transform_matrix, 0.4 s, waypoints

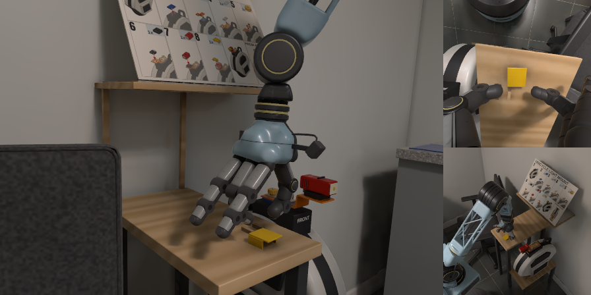R 598 51 845, 2 6 -100, 15 99 6, 50, tips 0 -38 160, 30 124 157, 0 36 162, -30 124 157. Base. Camera 307 559 1059, 60 -79 -15, -79 -61 3
matrix: -0.988 0.151 0.017 0.598 0.152 0.986 0.061 0.051 -0.007 0.063 -0.998 0.845; gripper: 0.050; thumb: 0.000 -0.038 0.160; index: 0.030 0.124 0.157; middle: 0.000 0.036 0.162; ring: -0.030 0.124 0.157
base: 0.000 0.000 0.000

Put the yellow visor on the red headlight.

matrix: -0.988 0.151 0.015 0.598 0.152 0.986 0.062 0.053 -0.006 0.063 -0.998 0.809; index: 0.030 0.125 0.157; middle: 0.000 0.035 0.162; ring: -0.030 0.125 0.157
